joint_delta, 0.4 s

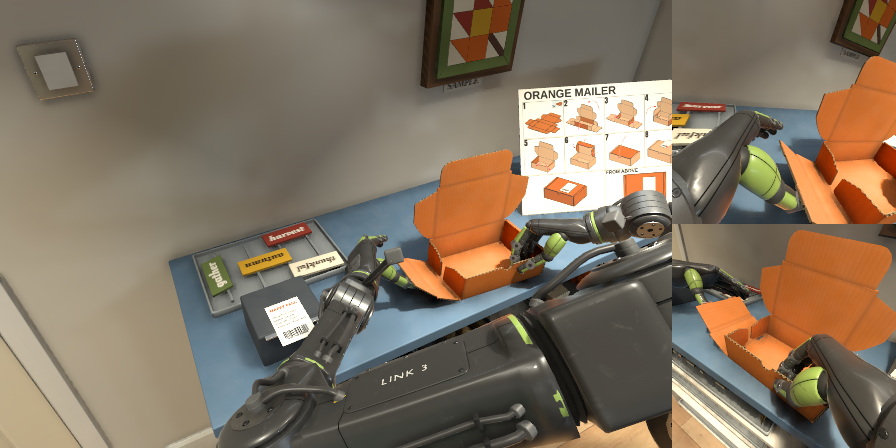R joints 10 42 -39 128 25 -50 51, 385 -67 49, 6 49 -87, 95 23 19, 0, tips 17 43 123, 21 56 125, 5 52 125, -12 47 119, -29 55 110. L joints 36 60 -67 102 40 2 75, 490 152 67, 15 -82 -55, -97 -2 -25, 96, tips 15 9 123, 21 -106 124, 4 -106 125, -13 -107 122, -28 -104 102. Torso joints 381. Base. Camera -55 514 620, 75 -33 -58, -42 -90 -4

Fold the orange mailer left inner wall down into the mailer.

R498502498490512511499500t496525488i499487495m500495498r501498499l486498499 L790467162437456570735500t502499500i500500500m500500500r500500500l500499499
